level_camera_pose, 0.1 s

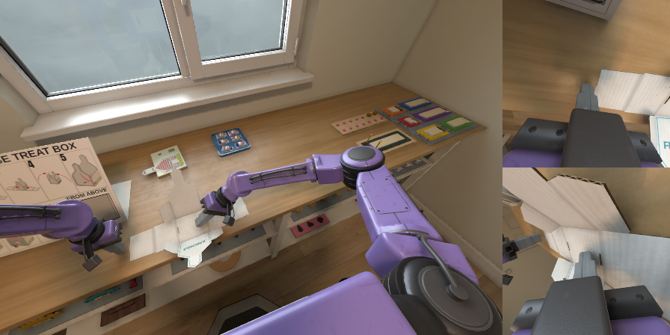R -180 607 282, -69 66 -30, 60 75 27, 0. L -409 596 190, 3 100 2, 92 -4 39, 0. Base. Head -19 49. Camera 622, 0 75 66, 100 0 0
R455652321431566470560575527000 L398649298503600502592496539000 B500500500 E500500

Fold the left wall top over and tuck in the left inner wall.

R455654320432567470561574527000 L398650298503600501592497539000
